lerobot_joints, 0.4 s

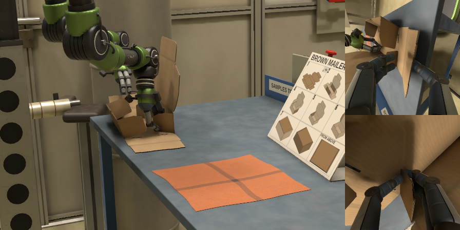R joints -43 -2 82 -7 -100 0, 367 11 22, 33 16 -93, 64 69 34, 0, tips 0 -6 143, 12 9 146, -12 6 146. L joints 40 1 81 8 -91 -137, 354 332 73, -9 -78 -62, 7 61 -79, 30, tips 0 25 146, 12 -23 147, -12 -22 147. Torso joints 784. Base. Camera -243 -1759 536, 34 91 -25, 93 -36 -4
{"right_j1.pos": -43.4, "right_j2.pos": -1.9, "right_j3.pos": 82.1, "right_j4.pos": -7.4, "right_j5.pos": -100.1, "right_j6.pos": 0.0, "right_grip.pos": 0, "right_thumb_x.pos": 0.0, "right_thumb_y.pos": -6.3, "right_thumb_z.pos": 143.1, "right_index_x.pos": 11.5, "right_index_y.pos": 9.0, "right_index_z.pos": 146.1, "right_middle_x.pos": -11.5, "right_middle_y.pos": 6.4, "right_middle_z.pos": 146.1, "left_j1.pos": 39.9, "left_j2.pos": 0.7, "left_j3.pos": 81.5, "left_j4.pos": 8.1, "left_j5.pos": -90.7, "left_j6.pos": -136.8, "left_grip.pos": 24, "left_thumb_x.pos": 0.0, "left_thumb_y.pos": 24.7, "left_thumb_z.pos": 145.7, "left_index_x.pos": 11.5, "left_index_y.pos": -22.6, "left_index_z.pos": 146.8, "left_middle_x.pos": -11.5, "left_middle_y.pos": -22.1, "left_middle_z.pos": 146.9, "t1.pos": 783.8, "forward.pos": 0.0, "left.pos": 0.0, "turn_left.pos": 0.0}

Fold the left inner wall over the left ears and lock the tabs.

{"right_j1.pos": -43.3, "right_j2.pos": -1.6, "right_j3.pos": 80.7, "right_j4.pos": -7.3, "right_j5.pos": -99.4, "right_j6.pos": -0.2, "right_grip.pos": 0, "right_thumb_x.pos": 0.0, "right_thumb_y.pos": 1.0, "right_thumb_z.pos": 140.8, "right_index_x.pos": 11.5, "right_index_y.pos": -8.1, "right_index_z.pos": 137.9, "right_middle_x.pos": -11.5, "right_middle_y.pos": -10.4, "right_middle_z.pos": 137.2, "left_j1.pos": 38.7, "left_j2.pos": -0.9, "left_j3.pos": 86.6, "left_j4.pos": 8.5, "left_j5.pos": -94.3, "left_j6.pos": -135.2, "left_grip.pos": 22, "left_thumb_x.pos": 0.0, "left_thumb_y.pos": 23.0, "left_thumb_z.pos": 145.4, "left_index_x.pos": 11.5, "left_index_y.pos": -22.3, "left_index_z.pos": 146.7, "left_middle_x.pos": -11.5, "left_middle_y.pos": -22.0, "left_middle_z.pos": 146.8, "t1.pos": 783.2, "forward.pos": 0.0, "left.pos": 0.0, "turn_left.pos": 0.0}
